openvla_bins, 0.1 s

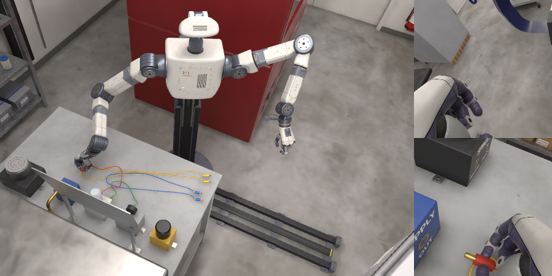R -647 174 1871, -7 87 49, -91 -25 32, 0, tips 17 35 105, 19 57 108, 7 45 63, -10 43 56, -22 42 51. L 375 61 1859, -18 64 75, -36 -75 56, 14, tips 18 -27 107, 17 -68 108, 7 -44 75, -10 -40 66, -22 -39 60. Base. Camera 1681, 9 -62 -78

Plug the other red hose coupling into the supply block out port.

126 132 128 132 130 129 0 128 128 128 128 128 128 128 128 128 128 128 128 128 128 128 128 128 128 128 128 128 36 128 128 128 128 128 128 128 128 128 128 128 128 128 128 128 128 128 128
